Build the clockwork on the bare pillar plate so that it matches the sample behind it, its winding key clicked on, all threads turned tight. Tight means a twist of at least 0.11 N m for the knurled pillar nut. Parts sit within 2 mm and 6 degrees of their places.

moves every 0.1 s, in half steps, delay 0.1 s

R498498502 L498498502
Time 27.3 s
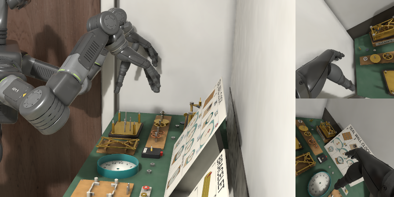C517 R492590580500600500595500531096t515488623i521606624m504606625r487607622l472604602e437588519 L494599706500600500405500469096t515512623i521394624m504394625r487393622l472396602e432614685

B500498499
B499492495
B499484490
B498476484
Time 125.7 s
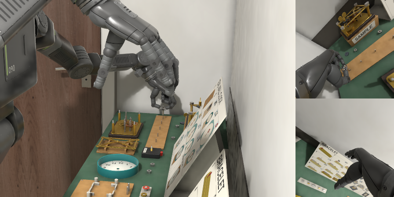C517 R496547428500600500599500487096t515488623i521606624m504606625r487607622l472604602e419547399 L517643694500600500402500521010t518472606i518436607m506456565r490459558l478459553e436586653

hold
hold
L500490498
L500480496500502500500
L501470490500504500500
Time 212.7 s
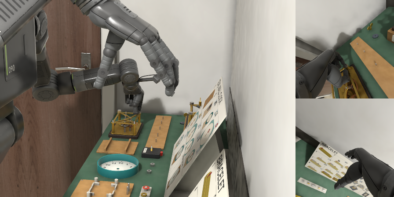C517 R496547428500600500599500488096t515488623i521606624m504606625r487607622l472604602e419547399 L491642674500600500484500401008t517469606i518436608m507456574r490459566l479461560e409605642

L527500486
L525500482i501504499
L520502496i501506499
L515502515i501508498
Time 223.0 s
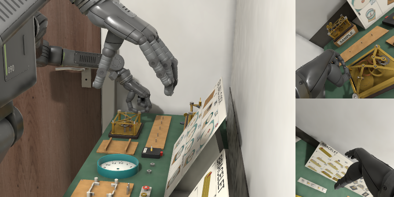C517 R496547428500600500599500487096t515488623i521606624m504606625r487607622l472604602e419547399 L493642675501600499401501515002t522465606i518441608m506455563r490457556l478459551e397580661

L502500496t497490494i502511493
Lt500501500i500501500
L502498496i500499500
L502494498t501502500i500498500
L500484498t500502501i499497500
L500474494t500503500i500497500
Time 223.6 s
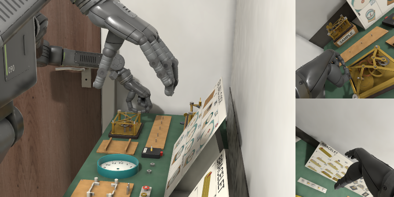C517 R496547428500600500599500487096t515488623i521606624m504606625r487607622l472604602e419547399 L494641675500600499401500516005t523467607i518440608m506455563r490457556l478459551e397580661

L504472472502502500500t498506501i499493500m500501504r500500503l500500502
L508478444502506500500t496505500m500502507r500501504l500501503
L513486415500510500500i500496499m500502507r500502507l501502506
L514494395500514502500t497501499m500501507l501502505e506494504
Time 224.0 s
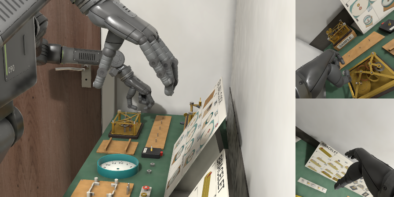C517 R496547428500600500599500487096t515488623i521606624m504606625r487607622l472604602e419547399 L495637666500600500402500519012t520472607i517433608m506457569r490459560l478460554e396579661

L515498385500516502500t498500499m500500505r500500504l500500503e514494505
L517500381500518500500r500500502l500500502e522496506
L518498379498520500500r500500502l500500502
L518498379498520500500m500500501
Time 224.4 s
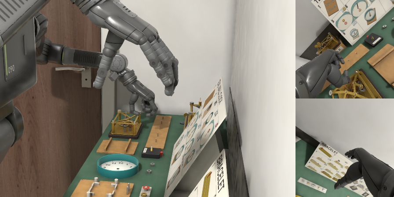C517 R496547428500600500599500487096t515488623i521606624m504606625r487607622l472604602e419547399 L498637643500600500405500530012t518472606i518433608m506457574r490459564l478461558e400578662

L518498379500520500500r500500502
L518498377500520500500r500501501
L518498379498520500500
L517498381498522500500
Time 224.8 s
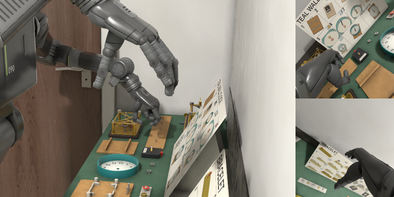C517 R496547428500600500599500487096t515488623i521606624m504606625r487607622l472604602e419547399 L501637619499600500410499543012t518472606i518433607m506457574r490460566l478461559e410580662

L518500379498520498500e555556466
L517502381500520498500e554568454
L515514381498518500500
L515526391500516500500
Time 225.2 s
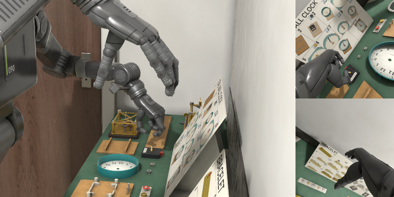C517 R496547428500600500599500488096t515488623i521606624m504606625r487607622l472604602e419547399 L505638596500600500416500555012t518472606i518433608m506457574r490460566l478461559e421592654

L510540419500512500500
L506546450500508500500
L502540478498506500500
L501526492
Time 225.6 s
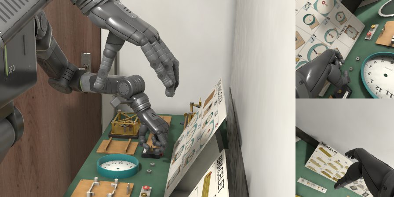C517 R496547428500600500599500487096t515488623i521606624m504606625r487607622l472604602e419547399 L506646583500600500420499560012t518472606i518433608m506457574r490460566l478461559e426600645

L500512500
hold
hold
hold
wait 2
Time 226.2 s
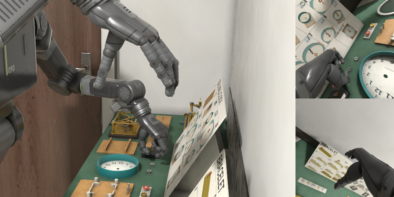C517 R496547428500600500599500487096t515488623i521606624m504606625r487607622l472604602e419547399 L506647583500600500421500561012t518472606i518433608m506457574r490460566l478461559e426601645

hold
L498498502
hold
hold
L500498502
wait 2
L502512502
L502526502
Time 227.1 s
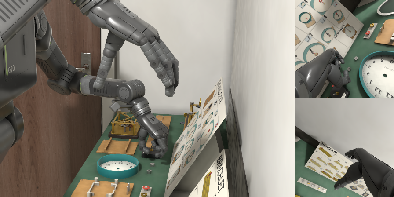C517 R496547428500600500599500487096t515488623i521606624m504606625r487607622l472604602e419547399 L506647583500600500421500561012t518472606i518433608m506457574r490460566l478461559e425600645

L502538502
L500538502
L500532500
L500522500
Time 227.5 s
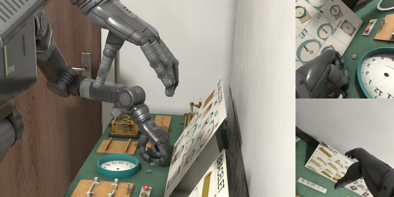C517 R496547428500600500599500487096t515488623i521606624m504606625r487607622l472604602e419547399 L507654584500600500421500561012t518472606i518433608m506457574r490460566l478461559e424602643

L500510500
hold
hold
Lt500497500i500502500
Lt500495500i500505500
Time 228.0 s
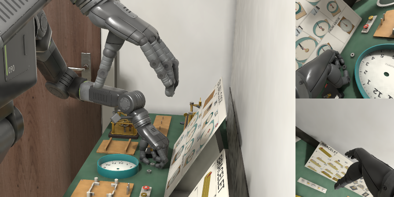C517 R496547428500600500599500487096t515488623i521606624m504606625r487607622l472604602e419547399 L507656584500600500421500561012t518472606i518433607m506457574r490460566l478461559e424603643

hold
Li500505500
Li501505500
Lt500499500
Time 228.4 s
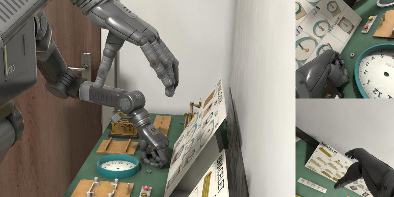C517 R496547428500600500599500487096t515488623i521606624m504606625r487607622l472604602e419547399 L507656584500600500421500561005t518467606i518438608m506457574r490460566l478461559e424603643

Lt500501500i500501500
L500500502t500500499i500501499m500500499
L500498502t500498498i500502498m500500497r500500497l501500497
L500492502
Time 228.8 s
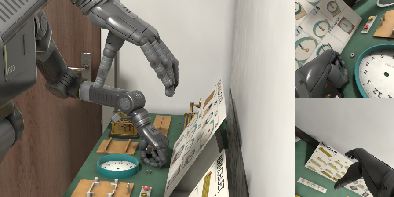C517 R496547428500600500599500487096t515488623i521606624m504606625r487607622l472604602e419547399 L507656584500600500421500561005t518468606i518440608m506457574r490460566l478461559e424603643

L500482500500498500500t500497499i500504499m500500497
L500472502500494500500m500500497r500500497l501499498
L500462504500488500500m500500497l501499498
L497452508500478500500t500497499m500500497r500500497l500500498
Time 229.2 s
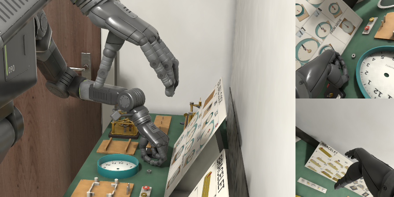C517 R496547428500600500599500487096t515488623i521606624m504606625r487607622l472604602e419547399 L507653584500600500419500559003t518467606i518441608m507457570r490460562l479460556e424602644

L495446516500468500500i501504498m500500497r500500497l500500498
L492446525500460500500m500500497r500499498l500500498
L489448537500454500500
L484454549500448500500
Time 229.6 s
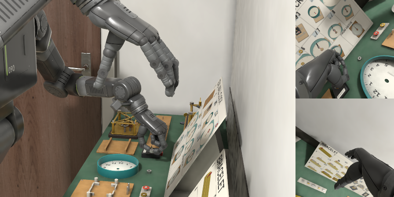C517 R496547428500600500599500487096t515488623i521606624m504606625r487607622l472604602e419547399 L506643587500600500408500539002t518466606i518441608m507457566r490460559l479460553e420603644

L481460559500442500500m500499499r500499499l500499499
L481468563500438500500e465518483
L483476565500436502500
L481482565502436502500r500499499
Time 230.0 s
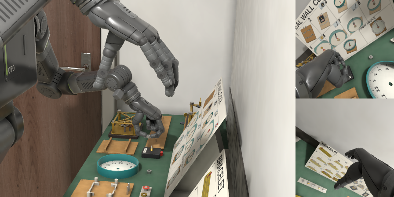C517 R496547428500600500599500487096t515488623i521606624m504606625r487607622l472604602e419547399 L502635598501600499400501501003t518466606i518441608m507456565r490459558l478459552e413605642

L481486567502436502500
L481492567502436500500
L483496567500436500500
L481498567500436502500
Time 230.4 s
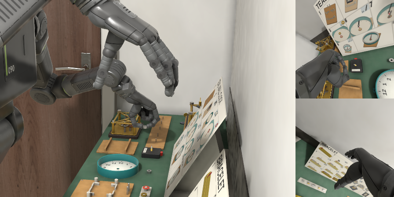C517 R496547428500600500599500487096t515488623i521606624m504606625r487607622l472604602e419547399 L499633610500600499407500463003t518466606i518441608m507456565r490458557l478459552e410608639

L481500569502436502500
L480500571502436502500
L480502573502436500500
L478500578500436500500e507510485
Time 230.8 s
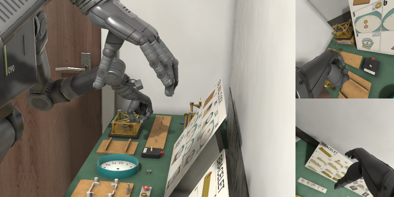C517 R496547428500600500599500487096t515488623i521606624m504606625r487607622l472604602e419547399 L494633625500600499435500424003t518466606i518441608m507456565r490458557l478459552e409613632

L478500580500438502500e509506491
L480500575500448502500
L483504563502460502500
L489508541502474500500
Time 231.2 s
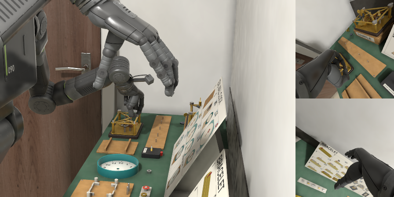C517 R496547428500600500599500488096t515488623i521606624m504606625r487607622l472604602e419547399 L490633640500600499469499405003t518466606i518441608m507456565r490458557l478459552e410614630

L494508524502484500500
hold
hold
L500500500
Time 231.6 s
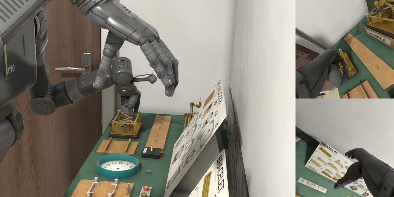C517 R496547428500600500599500487096t515488623i521606624m504606625r487607622l472604602e419547399 L489634644500600500479500402003t518466606i518441608m507456565r490458557l478459552e410614630

hold
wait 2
L502508498504500502500
L504516496508500505500
L504524496
